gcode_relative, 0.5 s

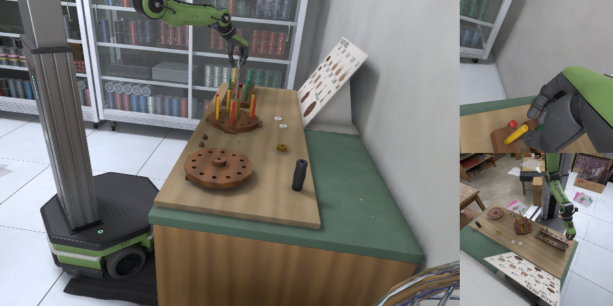R 586 -146 865, 4 0 -100, 100 2 4, 16, tips 15 31 124, 23 62 125, 6 63 125, -10 40 66. Base. Camera -275 -1229 1169, 55 69 -48, 80 -59 7

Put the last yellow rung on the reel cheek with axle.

G91 G1 X-0.8 Y3.7 Z-16.7 A-0.2 B0.0 C0.7 S16.6
